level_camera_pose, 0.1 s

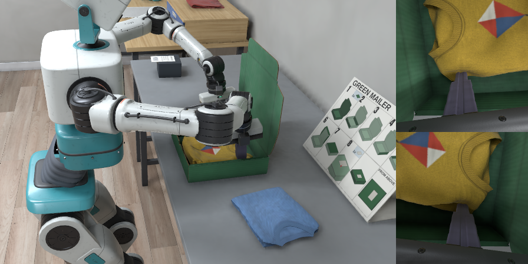R 170 802 1185, 11 98 19, 97 -15 20, 0. L 122 803 1382, 19 97 -13, -95 15 -26, 0. Base. Camera 824, 2 50 87, 100 -3 0
R543701546511598519597485520000 L531701595519597487405515474000 B500500500

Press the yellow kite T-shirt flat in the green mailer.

R542701548510596525597485519000 L531701594520596482405515473000
